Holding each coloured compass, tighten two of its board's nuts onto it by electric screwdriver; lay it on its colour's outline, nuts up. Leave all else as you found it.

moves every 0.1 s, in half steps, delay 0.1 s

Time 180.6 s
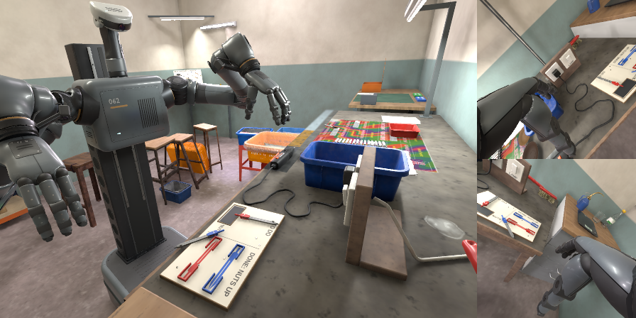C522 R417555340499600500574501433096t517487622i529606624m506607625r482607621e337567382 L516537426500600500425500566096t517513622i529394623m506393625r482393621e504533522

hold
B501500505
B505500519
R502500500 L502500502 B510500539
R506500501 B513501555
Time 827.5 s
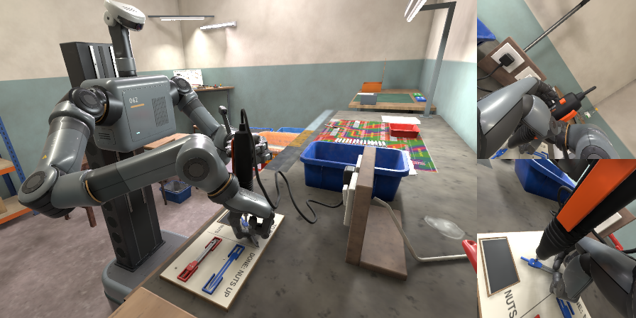C522 R502588356498600499599503511000t516534608i524553609m506545563r487539558e394559365 L500544372470494405405499530038t516477623i526423625m506423625r487463559e475577507

hold
hold
hold
hold
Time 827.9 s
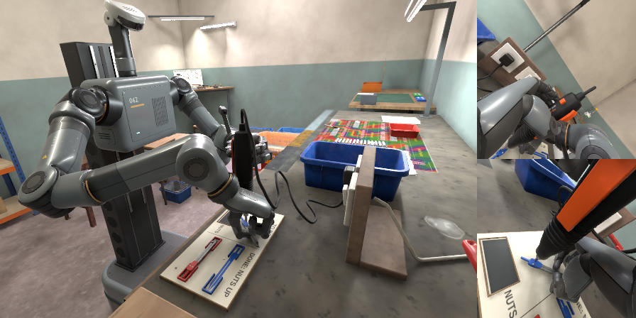C522 R502588356498600499599502511000t516534608i524553609m506545563r487539558e394559365 L500544372470494405405499530038t516477623i526423625m506423625r487463559e475577507

hold
hold
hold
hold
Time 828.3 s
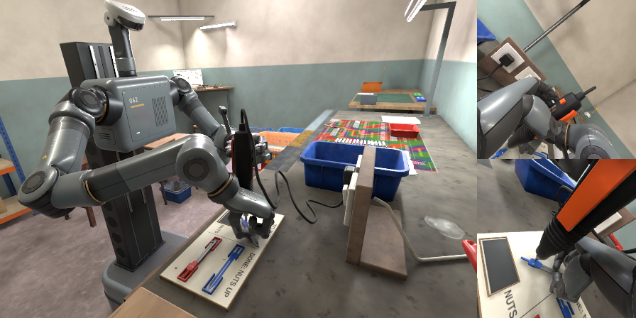C522 R502588356498600499599503511000t516534608i524553609m506545563r487539558e394559366 L500544372470494405405500530038t516477623i526423625m506423625r487463559e475577507

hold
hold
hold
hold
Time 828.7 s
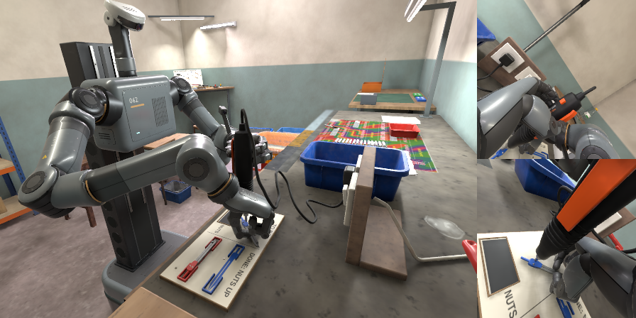C522 R502588356498600499599503511000t516534608i524553609m506545563r487539558e394559366 L500544372470494405405499530038t516477623i526423625m506423625r487463559e475577507

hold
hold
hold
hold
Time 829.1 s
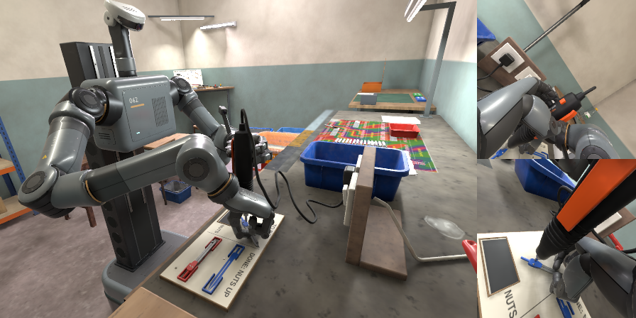C522 R502588356498600499599503511000t516534608i524553609m506545563r487539558e394559366 L500544372470494405405500530038t516477623i526423625m506423625r487463559e475577507

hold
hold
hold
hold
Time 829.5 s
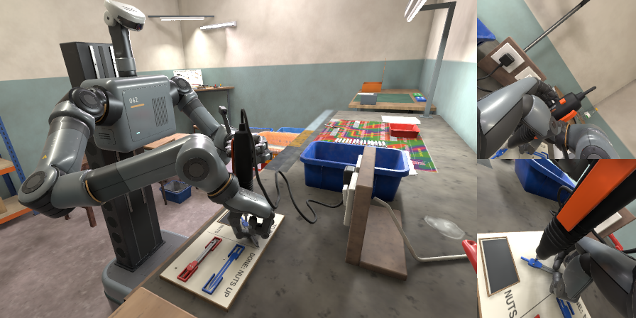C522 R502588356498600499599503511000t516534608i524553609m506545563r487539558e394559366 L500544372470494405405499530038t516477623i526423625m506423625r487463559e475577507

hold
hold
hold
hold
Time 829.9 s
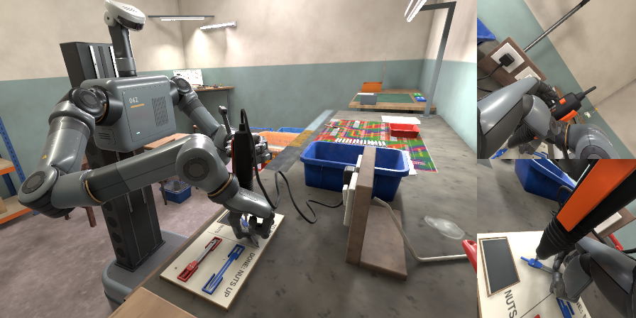C522 R502588356498600499599503511000t516534608i524553609m506545563r487539558e394559366 L500544372470494405405500530038t516477623i526423625m506423625r487463559e475577507

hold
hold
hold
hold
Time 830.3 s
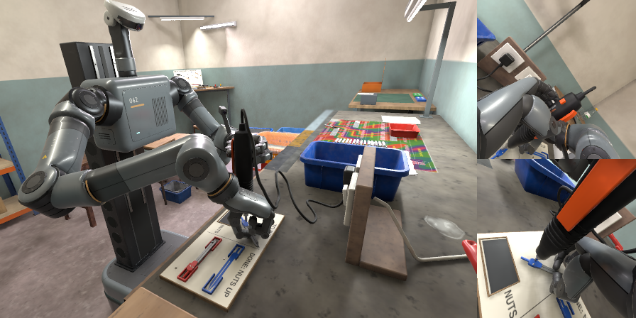C522 R502588356498600499599503511000t516534608i524553609m506545563r487539558e394559366 L500544372470494405405500530038t516477623i526423625m506423625r487463559e475577507

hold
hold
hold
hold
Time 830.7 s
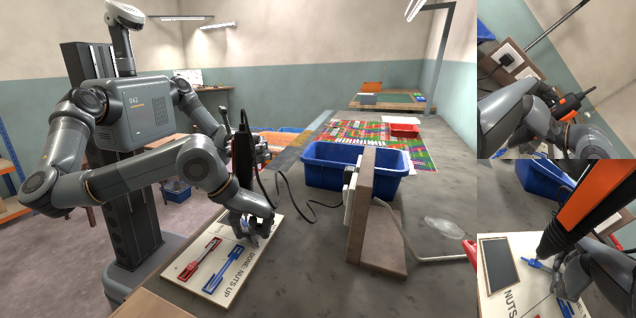C522 R502588356498600499599503511000t516534608i524553609m506545563r487539558e394559366 L500544372470494405405499530038t516477623i526423625m506423625r487463559e475577507

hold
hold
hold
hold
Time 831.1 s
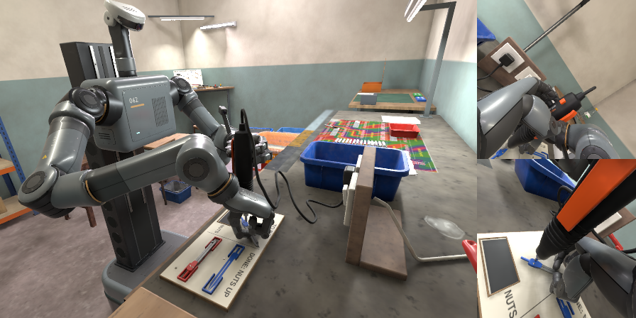C522 R502588356498600499599503511000t516534608i524553609m506545563r487539558e394559366 L500544372470494405405500530038t516477623i526423625m506423625r487463559e475577507

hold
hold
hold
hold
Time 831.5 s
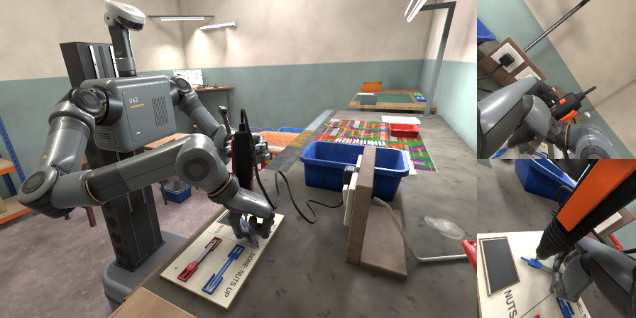C522 R502588356498600499599503511000t516534608i524553609m506545563r487539558e394559366 L500544372470494405405499530038t516477623i526423625m506423625r487463559e475577507

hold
L498498502
hold
hold
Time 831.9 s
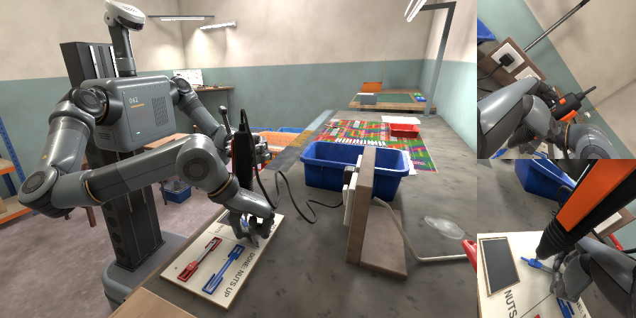C522 R502588356498600499599503511000t516534608i524553609m506545563r487539558e394559366 L499544372470494405405500530038t516477623i526423625m506423625r487463559e475577507

hold
hold
hold
hold
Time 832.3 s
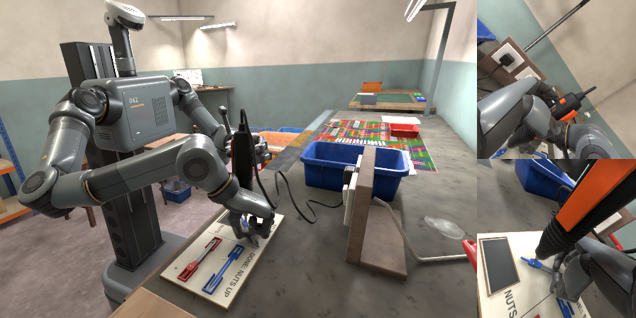C522 R502588356498600499599503511000t516534608i524553609m506545563r487539558e394559366 L499544372470494405405499530038t516477623i526423625m506423625r487463559e475577507

hold
hold
hold
hold
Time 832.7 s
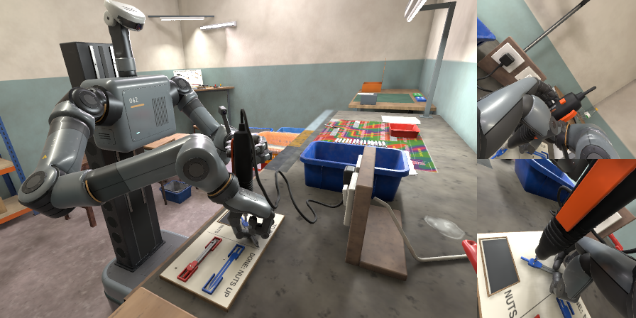C522 R502588356498600499599503511000t516534608i524553609m506545563r487539558e394559366 L499544372470494405405499530038t516477623i526423625m506423625r487463559e475577507

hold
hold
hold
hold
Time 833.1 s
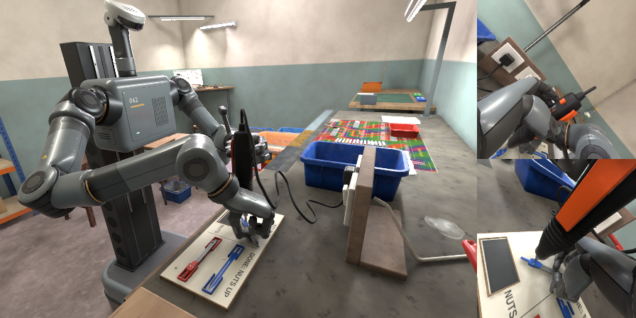C522 R502588356498600499599503511000t516534608i524553609m506545563r487539558e394559365 L499544372470494405405499530038t516477623i526423625m506423625r487463559e475577507

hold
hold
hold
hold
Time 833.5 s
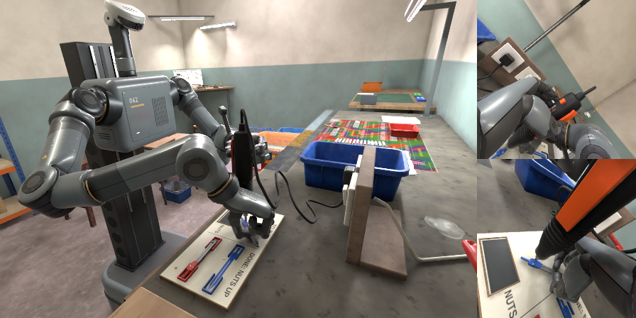C522 R502588356498600499599503511000t516534608i524553609m506545563r487539558e394559365 L499544372470494405405499530038t516477623i526423625m506423625r487463559e475577507

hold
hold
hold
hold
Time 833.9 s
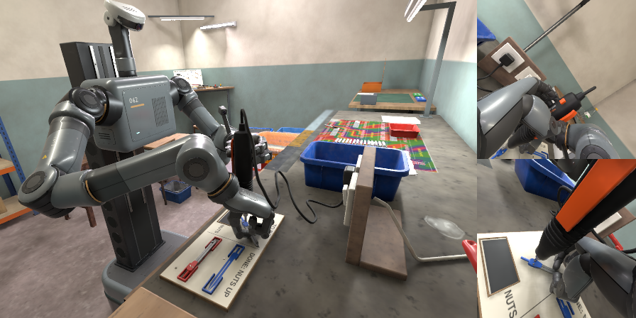C522 R502588356498600499599503511000t516534608i524553609m506545563r487539558e394559365 L499544372470494405405499530038t516477623i526423625m506423625r487463559e475577507

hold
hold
L500498500
hold
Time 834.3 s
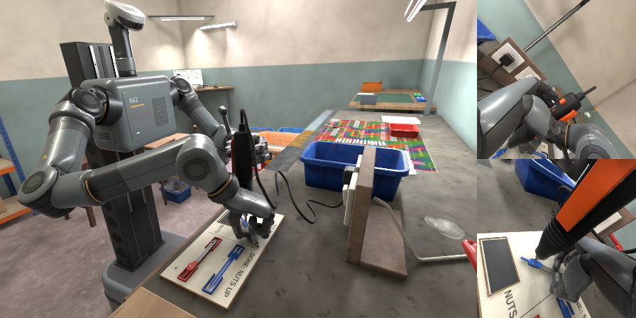C522 R502588356498600499599503511000t516534608i524553609m506545563r487539558e394559365 L499544372470494405405499530038t516477623i526423625m506423625r487463559e475577507

hold
hold
hold
hold
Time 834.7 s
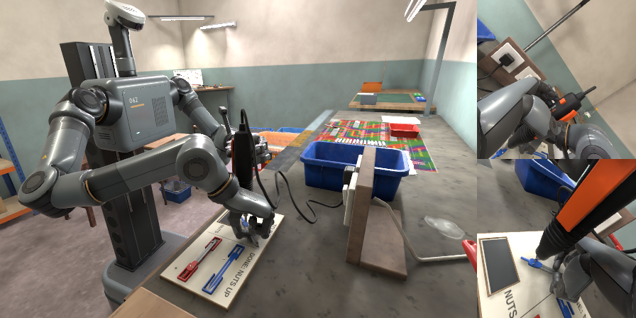C522 R502588356498600499599503511000t516534608i524553609m506545563r487539558e394559365 L499544372470494405405499530038t516477623i526423625m506423625r487463559e475577507

hold
hold
hold
hold
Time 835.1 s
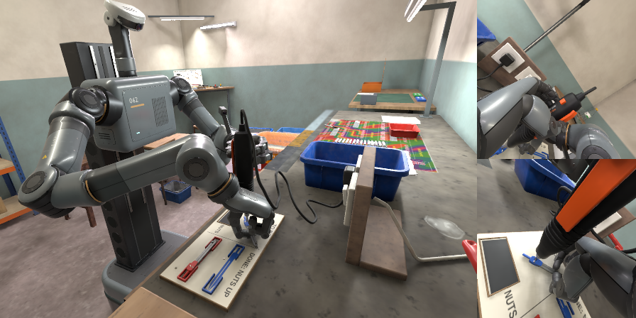C522 R502587356498600499599503511000t517533609i524553609m506545563r487539558e394559365 L500544372470494405405500530038t515477623i526423625m506423624r487463559e475577507

hold
L498496502498502500500
hold
L500498500
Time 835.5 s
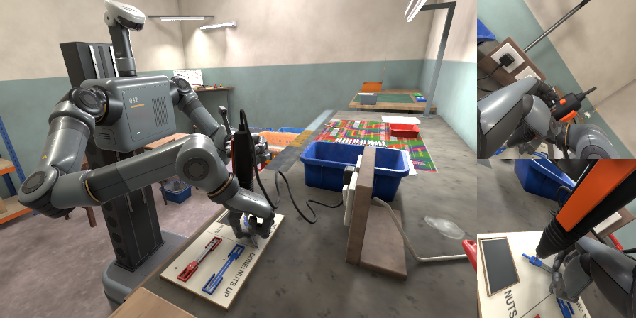C522 R502587356498600499599502511000t517533609i524553609m506545563r487539558e394559365 L499544372470494405405500530038t515477623i526423625m506423624r487463559e475577507

L500498500
hold
hold
hold
